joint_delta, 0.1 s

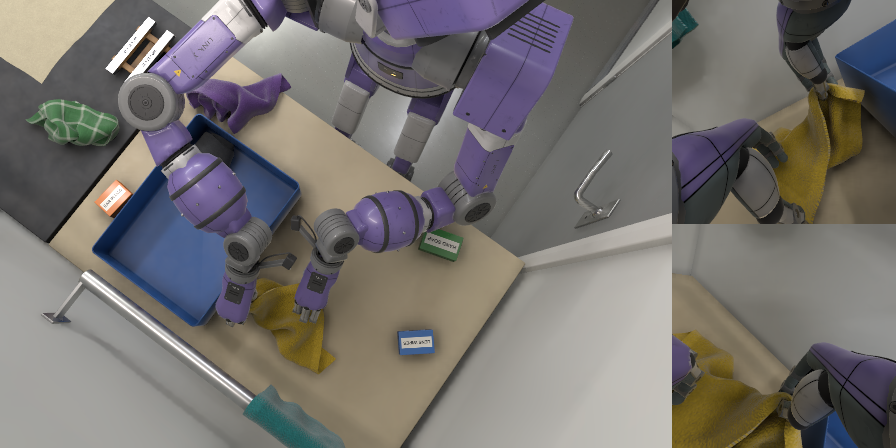R joints 98 30 -105 93 33 -56 83, 577 -64 79, 9 1 -100, 99 9 9, 0, tips 13 44 122, 19 59 126, 3 58 126, -12 51 122. L joints 40 13 -42 106 -7 -84 50, 491 39 49, 9 -1 -100, -99 -10 -9, 58, tips 15 -11 125, 21 -83 125, 4 -84 125, -12 -84 121. Torso joints 482. Base. Camera 498 108 1302, -13 -7 -99, -44 90 0

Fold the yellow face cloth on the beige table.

Rt505522489i501481492m501490495r500500500 L517509503479559532452501t500501500i500499500m500499500r500499500 B500500500
